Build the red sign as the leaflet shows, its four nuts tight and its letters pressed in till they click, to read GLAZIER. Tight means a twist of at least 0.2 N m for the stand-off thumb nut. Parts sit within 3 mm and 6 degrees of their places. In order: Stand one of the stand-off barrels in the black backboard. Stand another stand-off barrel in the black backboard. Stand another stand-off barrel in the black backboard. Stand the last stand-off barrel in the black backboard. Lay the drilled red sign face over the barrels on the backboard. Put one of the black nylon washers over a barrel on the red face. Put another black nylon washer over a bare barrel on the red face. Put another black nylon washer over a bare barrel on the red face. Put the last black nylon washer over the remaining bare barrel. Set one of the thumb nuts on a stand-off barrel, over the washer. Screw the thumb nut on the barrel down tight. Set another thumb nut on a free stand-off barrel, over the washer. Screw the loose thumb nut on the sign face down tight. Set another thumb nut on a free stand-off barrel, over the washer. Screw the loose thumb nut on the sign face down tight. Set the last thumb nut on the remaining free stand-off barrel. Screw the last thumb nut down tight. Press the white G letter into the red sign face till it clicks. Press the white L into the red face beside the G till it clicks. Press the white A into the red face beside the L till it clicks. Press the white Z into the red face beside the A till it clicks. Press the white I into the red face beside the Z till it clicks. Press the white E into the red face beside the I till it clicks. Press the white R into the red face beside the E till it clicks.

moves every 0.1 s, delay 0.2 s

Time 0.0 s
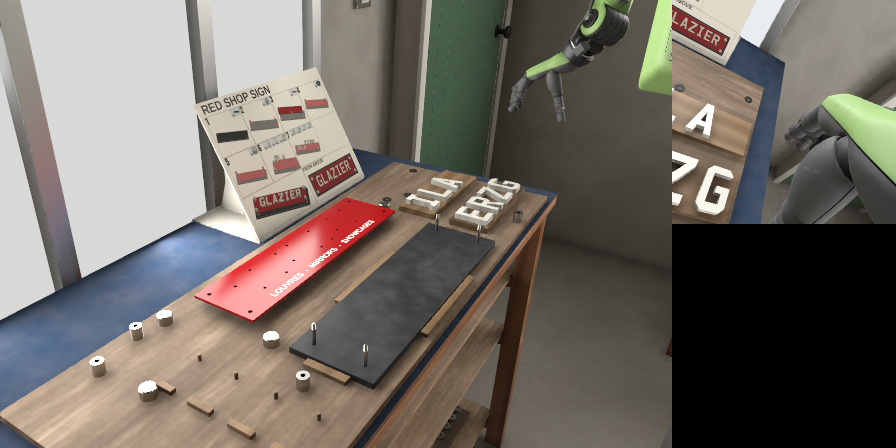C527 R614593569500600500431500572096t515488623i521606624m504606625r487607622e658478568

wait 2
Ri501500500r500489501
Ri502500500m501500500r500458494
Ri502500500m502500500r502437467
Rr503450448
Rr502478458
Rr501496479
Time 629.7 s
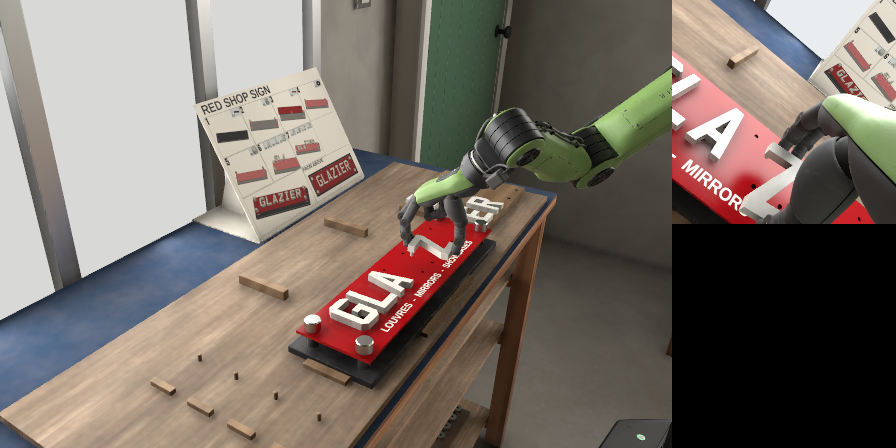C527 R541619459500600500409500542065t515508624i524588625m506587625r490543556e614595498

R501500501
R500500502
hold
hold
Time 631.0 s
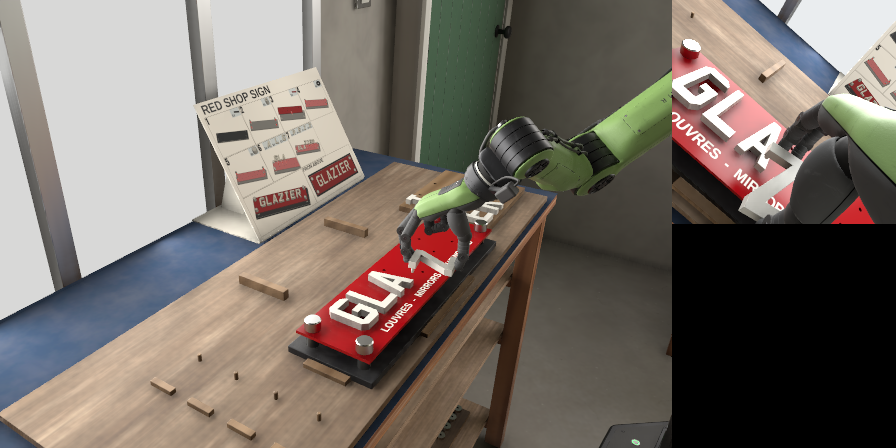C527 R541619452500600500408500539065t515508624i524588625m506587625r490543556e612595494

R482501523500513500500
R486511520500509500500t502518499
R490519515500505500500
R495514509
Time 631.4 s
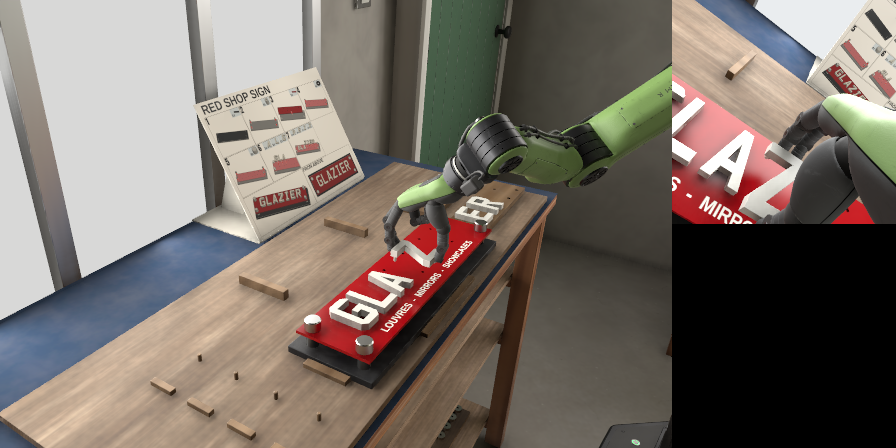C527 R533620462500600500418501557065t515508624i524588625m506587625r490543556e608590495

hold
hold
R501500500
R500500500500499500500t499518499
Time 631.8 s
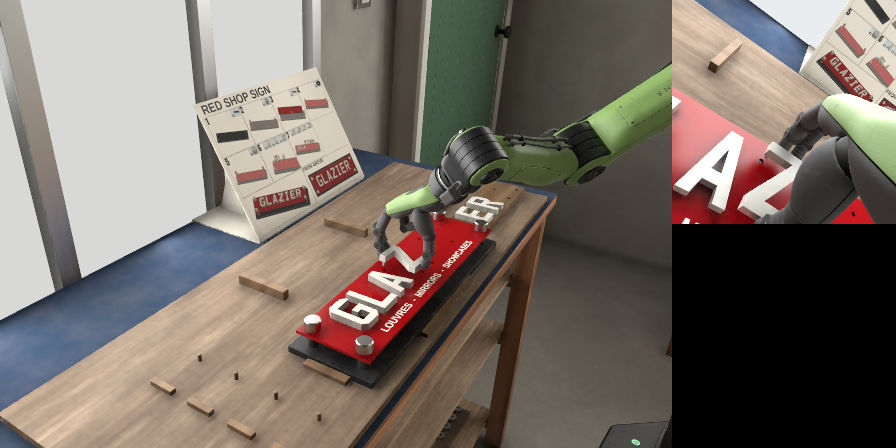C527 R531625465501600500420500559065t516507625i524588625m506587625r490543556e609591496

R500502500501497500500
R501504499502495499500
R501504499502495499500
R500504499
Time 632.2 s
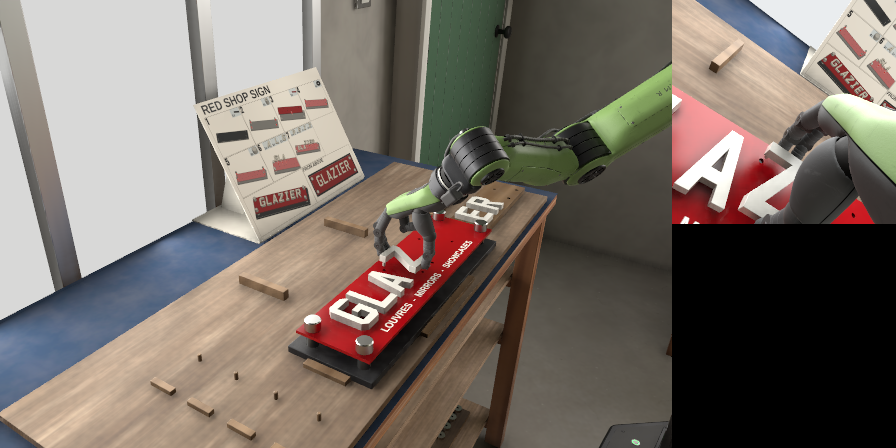C527 R531625465501600501418500557065t515507625i524588625m506587625r490543556e609591496

R500505500
R500505500
R501505500500500500500
R501505500
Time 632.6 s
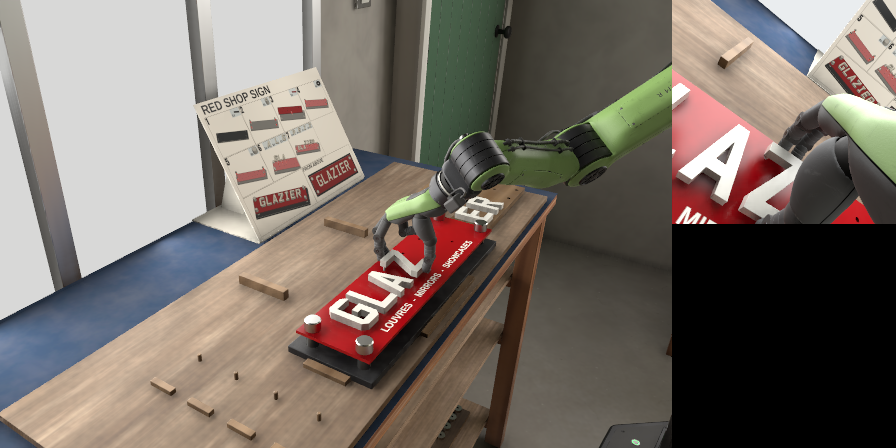C527 R531627465501600502416500554065t515507625i524588625m506587625r490543556e610592496

R500505500
R500505500
R501504500500500500500
hold
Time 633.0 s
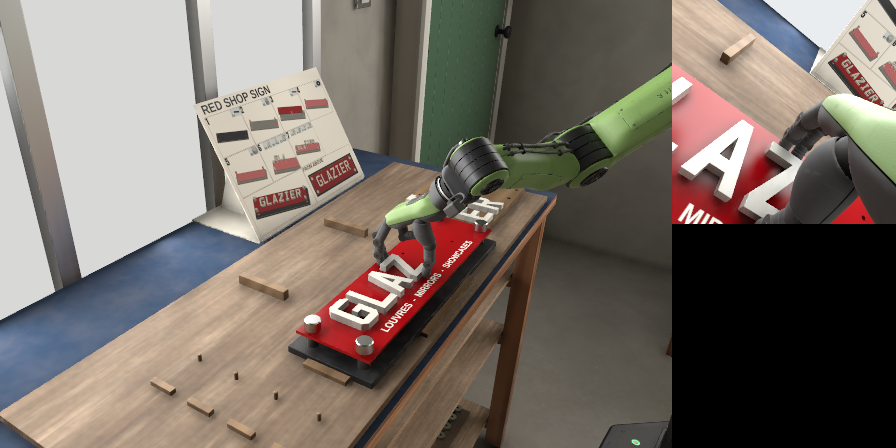C527 R531629465501600502416500554065t515507625i524588625m506587625r490543556e610592496

R501503500500500500500
hold
hold
R501500500
R500498500
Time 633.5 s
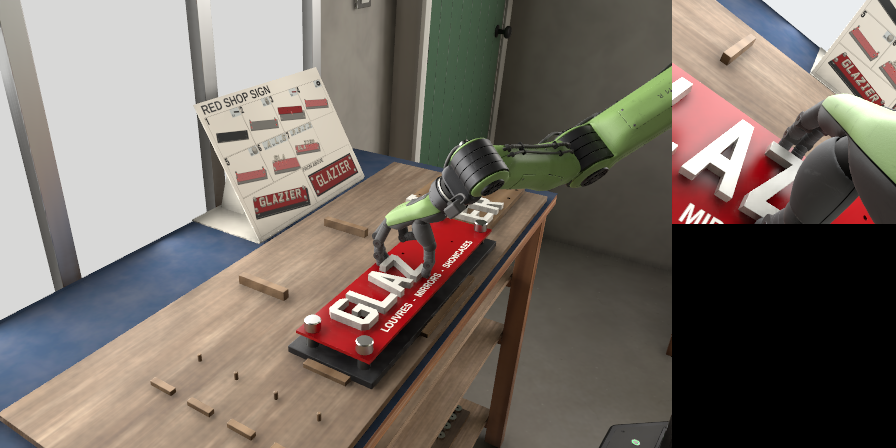C527 R531629465501600502416500554065t515508625i524588625m506587625r490543556e610592496

R500498500
Rt500519498m500489498
R501498501
hold
Rt499515499i499494500m500491498
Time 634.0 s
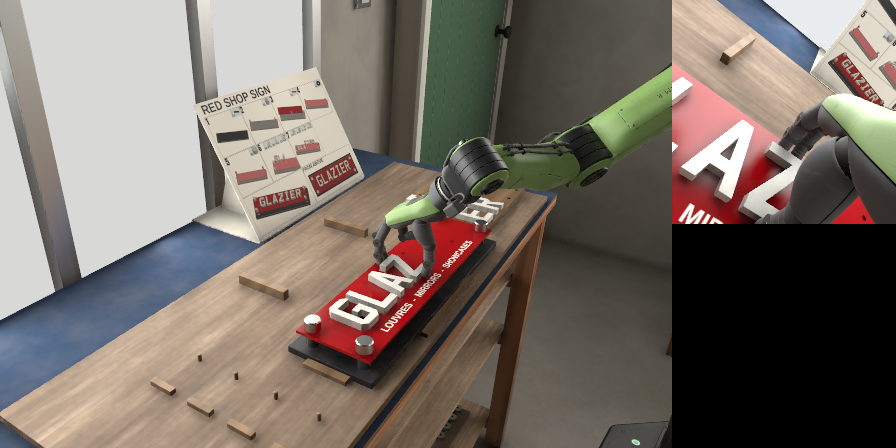C527 R531629465501600502416500554065t516508625i524588625m506587625r490543556e610592496

R500498500500500500500t500505500i500498500m500497500
Rt500499500i500501500m500501500
Rt500498500i500502500m500502500
Rt500497500i500504500m500503500
Rt500496500i500504500m500504500
Rt500494500i500504500m500505500r500498504
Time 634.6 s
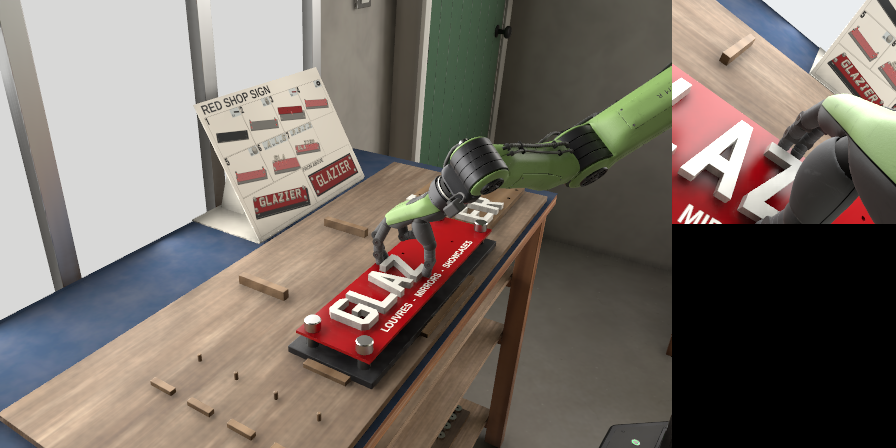C527 R531629465501600502416500554070t516505624i524590625m507590625r490543556e610592496

Rt499495500i500503500r500499505
Rr500500506
R501500500r500499506
R501499500
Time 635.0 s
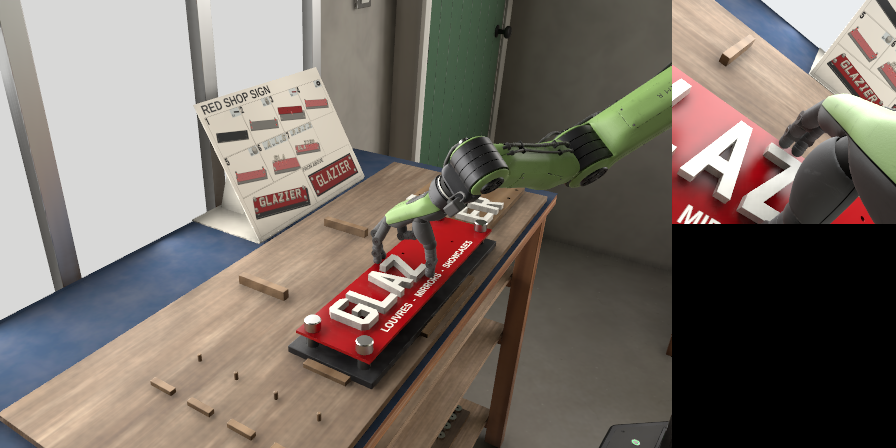C527 R531629465501600502416500554081t515499625i524595626m507594625r490542561e610592496

R500492500500502500500r500499503
R499484499
R494477494500499500500r500500501
R488476488499495500500
